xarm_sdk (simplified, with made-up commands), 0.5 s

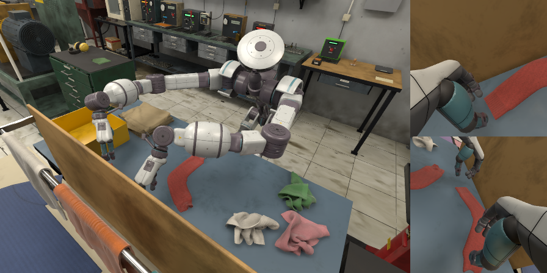R 945 -341 106, 2 4 -100, 60 80 4, 43, tips 21 27 153, 30 90 154, 6 90 154. L 984 -31 93, 2 1 -100, -97 -24 -2, 37, tips 21 -29 153, 30 -87 154, 6 -87 154. Base. Camera 1312 462 825, -65 -45 -61, -60 80 5
right.set_servo_cartesian([944.9, -340.5, 105.7, 177.5, -0.3, 143.3])
right.set_gripper_position(306)
right.move_thumb(20.7, 26.7, 152.7)
right.move_index(30.2, 89.9, 154.4)
right.move_middle(6.0, 90.0, 154.5)
left.set_servo_cartesian([983.9, -31.2, 92.9, -179.0, 0.3, -76.1])
left.set_gripper_position(266)
left.move_thumb(21.4, -29.2, 152.9)
left.move_index(30.1, -86.5, 154.3)
left.move_middle(5.7, -87.2, 154.5)
base.move(0.0, 0.0, 0.0)

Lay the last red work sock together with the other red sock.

right.set_servo_cartesian([951.0, -347.0, 106.7, 178.0, 0.1, 144.5])
right.set_gripper_position(305)
right.move_thumb(20.9, 26.4, 152.8)
right.move_index(30.1, 89.7, 154.4)
right.move_middle(6.0, 90.1, 154.4)
left.set_servo_cartesian([984.9, -33.8, 94.1, -178.6, 0.2, -74.9])
left.set_gripper_position(268)
left.move_thumb(21.5, -29.6, 153.0)
left.move_index(30.0, -86.6, 154.3)
left.move_middle(5.8, -86.4, 154.4)
base.move(-0.1, -0.1, 0.0)
